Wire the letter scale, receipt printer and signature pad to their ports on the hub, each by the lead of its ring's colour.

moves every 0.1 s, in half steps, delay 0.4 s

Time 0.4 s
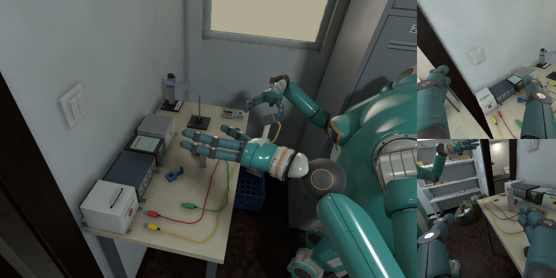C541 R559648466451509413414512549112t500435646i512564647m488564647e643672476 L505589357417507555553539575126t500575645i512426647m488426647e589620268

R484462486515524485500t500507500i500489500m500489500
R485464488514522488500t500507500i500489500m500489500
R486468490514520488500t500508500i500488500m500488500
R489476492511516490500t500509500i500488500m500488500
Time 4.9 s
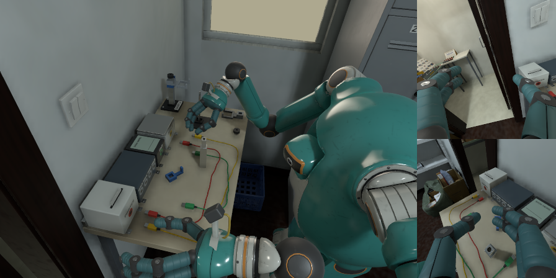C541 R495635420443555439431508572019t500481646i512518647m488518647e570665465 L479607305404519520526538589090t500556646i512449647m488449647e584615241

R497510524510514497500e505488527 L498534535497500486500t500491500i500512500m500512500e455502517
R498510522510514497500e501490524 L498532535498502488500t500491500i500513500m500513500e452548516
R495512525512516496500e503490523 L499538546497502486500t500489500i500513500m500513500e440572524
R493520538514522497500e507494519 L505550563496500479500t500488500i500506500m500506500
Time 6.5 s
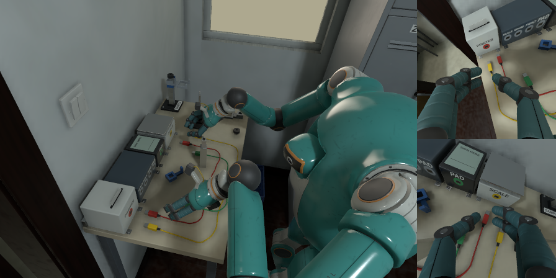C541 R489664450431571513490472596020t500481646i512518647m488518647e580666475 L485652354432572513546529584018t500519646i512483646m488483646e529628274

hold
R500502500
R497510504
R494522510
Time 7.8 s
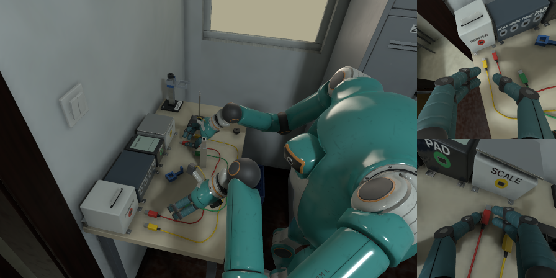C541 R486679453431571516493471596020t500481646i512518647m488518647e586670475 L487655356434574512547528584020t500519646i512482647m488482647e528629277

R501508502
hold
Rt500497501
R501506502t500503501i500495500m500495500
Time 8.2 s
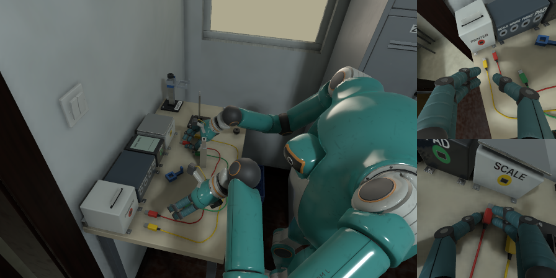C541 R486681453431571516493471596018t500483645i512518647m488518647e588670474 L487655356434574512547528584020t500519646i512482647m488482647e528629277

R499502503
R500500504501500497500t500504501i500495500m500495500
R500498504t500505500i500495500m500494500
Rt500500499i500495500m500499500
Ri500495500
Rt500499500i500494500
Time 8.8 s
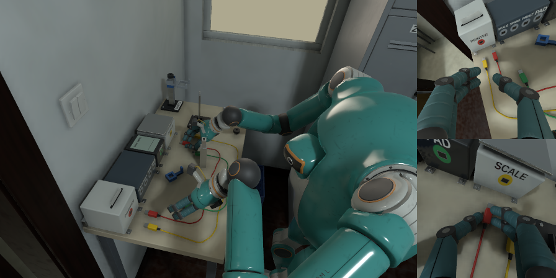C541 R486681453431571516493472596012t500485645i512514647m488514647e588671474 L487655356434574512547528584020t500519646i512482647m488482647e528629277

Ri500494500
Rt500511496i500493496m500490496
Rt500520491i500487493m500483493
Rt500521489i500487492m500481492
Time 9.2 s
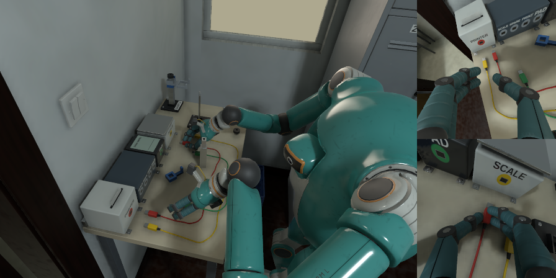C541 R486681453432571516492471596009t500485645i512509647m488514647e588670474 L487655356434574512547528584020t500519646i512482647m488482647e528629277

Rt500521488i500489494m500478490
Rt500517491i500493496m500479490
Rt500511495i500498499m500481492
hold
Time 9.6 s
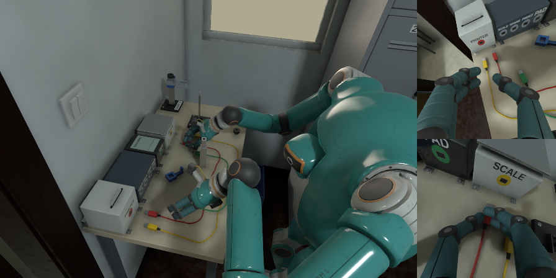C541 R486681453432571516492471596001t500489645i512501643m488513647e588670474 L487655356434574512547528584020t500519646i512482647m488482647e528629277

hold
R500490500t500511495m500482492
R502476499
R506460499
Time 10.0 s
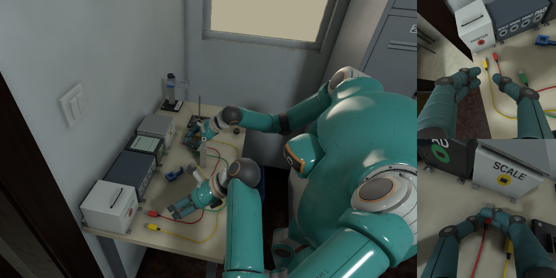C541 R486681453432571516492471596000t500490644i512498642m488514647e588670474 L487655356434574512547528584020t500519646i512482647m488482647e528629277

R512446498502502499500e480486508
R521430498e472480510
R527418495503502501500e468478508
R533414490504502500500t500513494i500497499m500480491e462476502
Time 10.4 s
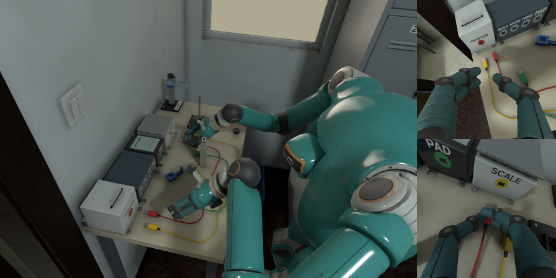C541 R487677453432571516492471596000t500490644i512498642m488513647e587670475 L487655356434574512547528584020t500519646i512482647m488482647e528629277

R536418483504502498500t500516492i500494497m500478489e460476496
R534440478502502499500t500519490i500492496m500475488e464482492
R528462476502502499500t500522488i500490494m500472486e472488490
R523470475i500491495m500473487e472478503
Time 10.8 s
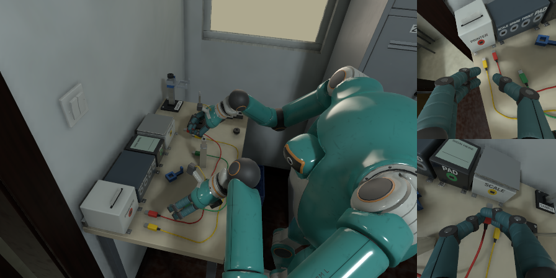C541 R492661452432571518494470595000t500490644i512498642m488513647e581666476 L487655356434574512547528584020t500519646i512482647m488482647e528629277

R521464471501500502500t500515493i500496498m500477490e463422564
R534464457503500501500t500510496i500500501m500481492e445350607
R546464445502502499500t500513494i500497499m500478490e431308588
R542466433501504497500t500517491i500494496m500476488e422312532
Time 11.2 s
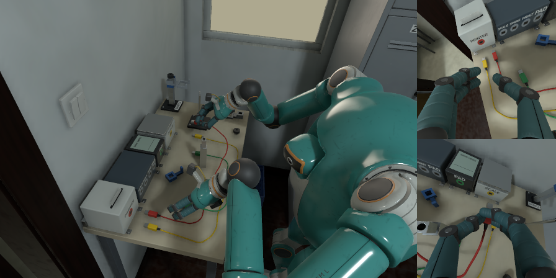C541 R499649447432571520495468595000t500490644i512496641m488513647e574662475 L487655356434574512547528584020t500519646i512482647m488482647e528629277

R530470423503504496500t500521488i500491494m500474486e420338481
R502484418t500524486i500490493m500471484e425388442
R474498416503502496500t500526484i500488492m500469482e435434423
R455512422504502498500i500489493e447464419
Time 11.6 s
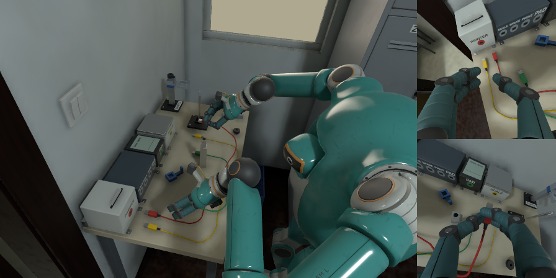C541 R507641437431569522496466594000t500490645i512497642m488513647e562634491 L487655356434574512547528584020t500519646i512482647m488482647e528629277

R444518428503502501500t500520489i500493496m500473485e460484424
R438534437502502499500t500522488i500492495m500471484e470506434
R434540447502500499500t500525485i500490493m500468482
R431546455503500501500t500526484i500488492m500467481
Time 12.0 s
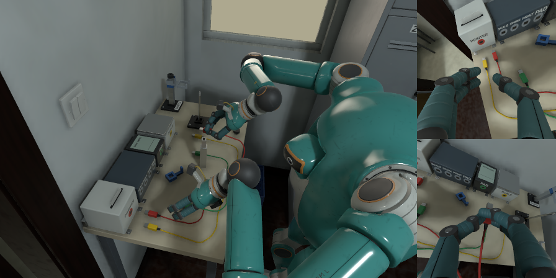C541 R506638419433570526498463593000t500491644i512495641m488513647e546609481 L487655356434574512547528584020t500519646i512482647m488482647e528629277

R430550460503502501500e487532446
R434558464504502500500i500488493
R439564469504502500500
R448562478504500500500
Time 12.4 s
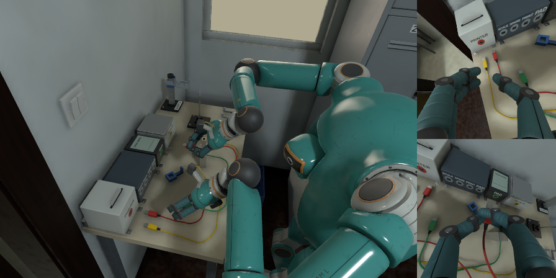C541 R492646406434569529499461592000t500491644i512495640m488513647e539608465 L487655356434574512547528584020t500519646i512482647m488482647e528629277

R457560486504500500500
R466556495
R476552501e505520488
R481540503t500525486i500490493
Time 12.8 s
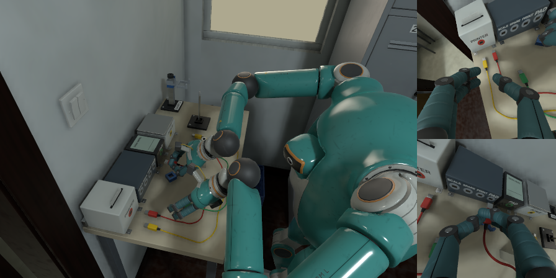C541 R478658399435568533501457590000t500491644i512494641m488513647e536615453 L487655356434574512547528584020t500519646i512482647m488482647e528629277

R488530502t500519490i500494496m500471484
R495518503t500514494i500498499m500475488
Rt500509497i500501501m500479490
hold
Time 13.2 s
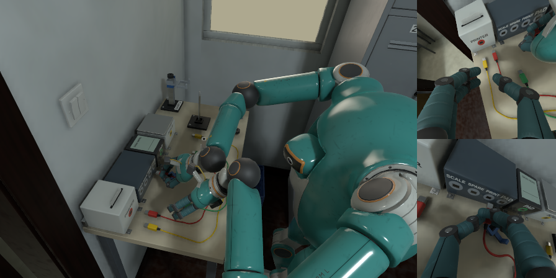C541 R471670398435568535502456590000t500491644i512494641m488513647e537620447 L487655356434574512547528584020t500519646i512482647m488482647e528629277

hold
hold
R499500503494494501500t500512495m500481491
R499500507488488504500
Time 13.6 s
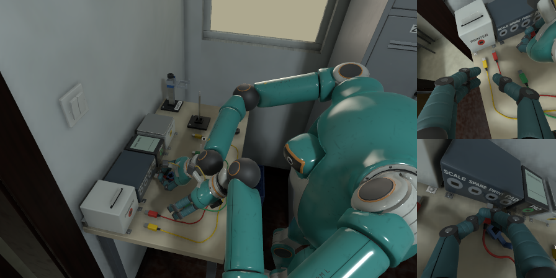C541 R470673398435568534501456590000t500489645i512496642m488512647e537622446 L487655356434574512547528584020t500519646i512482647m488482647e528629277

R499498512488486504500
R497500511488488502500
R492500506
R488500504498498501500
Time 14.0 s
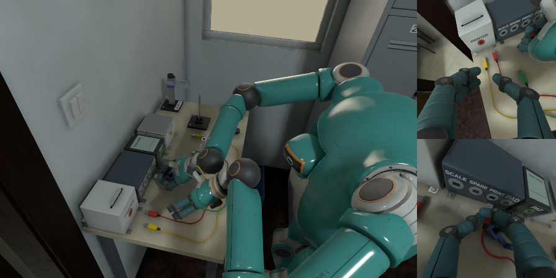C541 R470673398433568530499459591000t500489645i512496642m488512647e538622448 L487655356434574512547528584020t500519646i512482647m488482647e528629277

R489500501
R490500503
R490500503
R491500500
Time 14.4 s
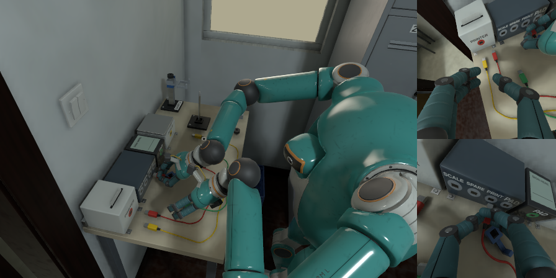C541 R468673400431569521493465593000t500489645i512496642m488512647e539623456 L487655356434574512547528584020t500519646i512482647m488482647e528629277

R491500500
R492500502
R490500503
R490500503
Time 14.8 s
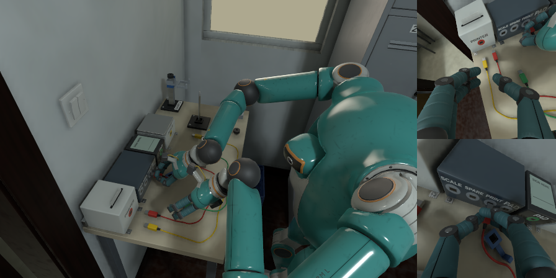C541 R466673401430569521493465593000t500489645i512496642m488512647e539623456 L487655356434574512547528584020t500519646i512482647m488482647e528629277

Rt500516493i500497498m500478489
Rt500519490i500495496m500476487
Rt500522488i500492495m500473486
Rt500525486i500490494m500471484
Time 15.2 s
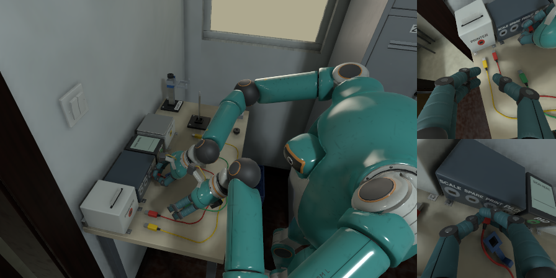C541 R465673401430569521493465593000t500489645i512496642m488512647e539623455 L487655356434574512547528584020t500519646i512482647m488482647e528629277

R496500502t500529482i500488492m500467481
R493500504500498500500e497492504
R488502504500496500500
R487502505500494500500t500528483i500489493
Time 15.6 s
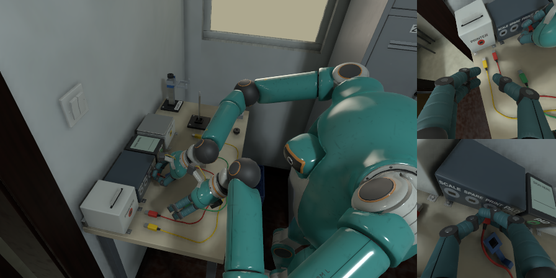C541 R464673401430569521493465593000t500489645i512495641m488512646e539623455 L487655356434574512547528584020t500519646i512482647m488482647e528629277

R483502507500494500500
R480504506501494502500
R482504505501496502500
R485504506
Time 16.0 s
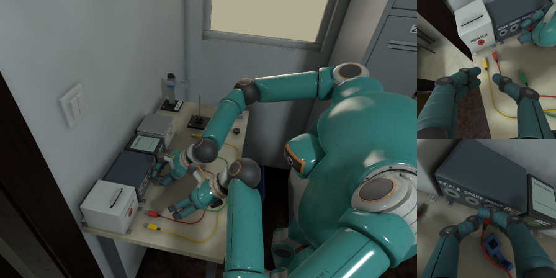C541 R464673401430569519491465593000t500490644i512493640m488512646e539622455 L487655356434574512547528584020t500519646i512482647m488482647e528629277

hold
hold
R490502503499506503500t500530480m500471485
R494500501499510503500
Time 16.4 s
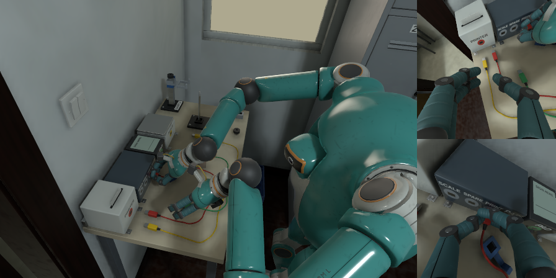C541 R463673401430569517488465593000t500490644i512493640m488512646e539622456 L487654356434574512547528584020t500519646i512482647m488482647e528629277

R498500501500508500500
R503498501
R503498501
R503498501t500525485i500493495m500473487
Rt500524486i500494496m500473488
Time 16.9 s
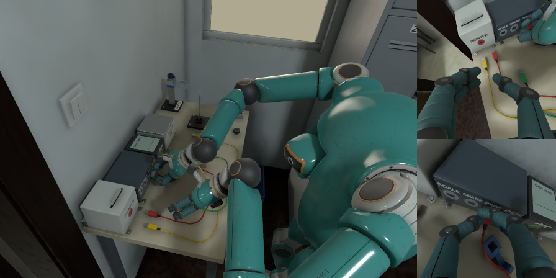C541 R463673401430569519491465593000t500491644i512493640m488513646e539622455 L487655356434574512547528584020t500519646i512482647m488482647e528629277

Rt500527484i500491495m500471486
Rt500529481i500489493m500468484
hold
Rt500523487i500492495m500476489
Rt500508496i500497498m500491497
R501498502t500499500i500501500m500501500
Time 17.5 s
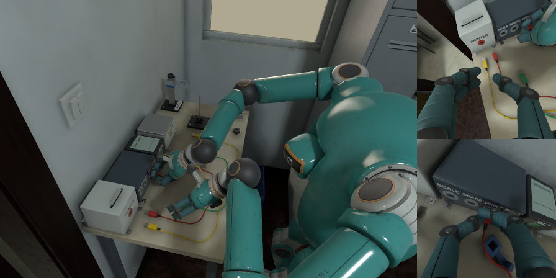C541 R463673401430569521493465593000t500491644i512493640m488513647e538622455 L487655356434574512547528584020t500519646i512482647m488482647e528629277

Rt500498500i500503500m500502500
R500500500t500497500i500504501m500504500
Rt500497500i500505501m500504500
R500500500t500495500i500517504m500506499
R504490500i500518504m500502499
R510478497t500496500i500517504m500500499
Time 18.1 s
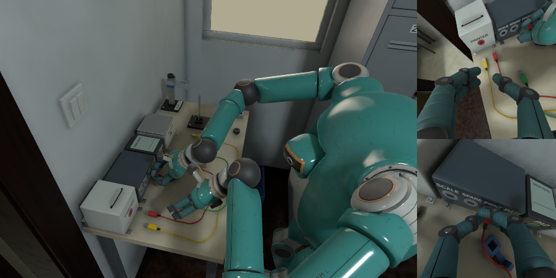C541 R463673401430569521493465593000t500488645i512494640m488515648e539622455 L487655356434574512547528584020t500519646i512482647m488482647e528629277

R518464495t500498501i500511503e497478506
R525456496t500498501e496472509
R530452500496504497500
R532456510492508493500
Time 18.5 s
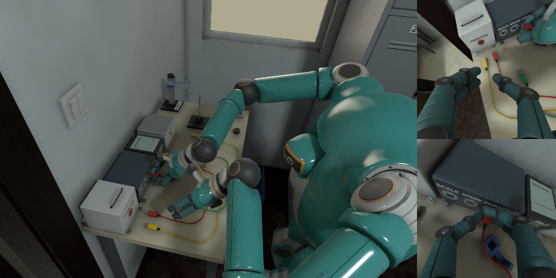C541 R463672401431569521493465593012t500484645i512506643m488519647e538622455 L487655356434574512547528584020t500519646i512482647m488482647e528629277

R526468520487512489500
R519484528483518484500
R517494532480520483500
R516498535480520483500
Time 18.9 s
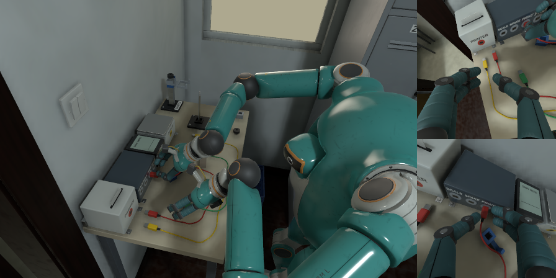C541 R468663401431570520494466594020t500481646i512517646m488519647e538617458 L487655356434574512547528584020t500519646i512482647m488482647e528629277

R517498536479520482500e509500531
R516498539479520482500
R516498539479520482500
R517498536480520483500
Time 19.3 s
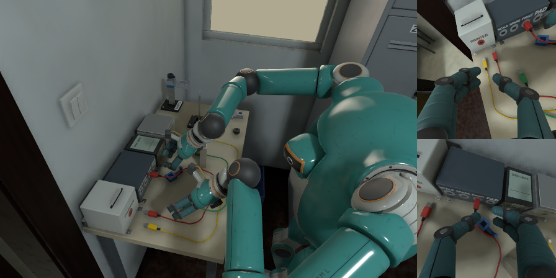C541 R473659406441579519502478598020t500481646i512517646m488519647e539616463 L487655356434574512547528584020t500519646i512482647m488482647e528629277

R517500536480520483500
R519502537479520482500
R522504543483522480500
R527504547485524481500
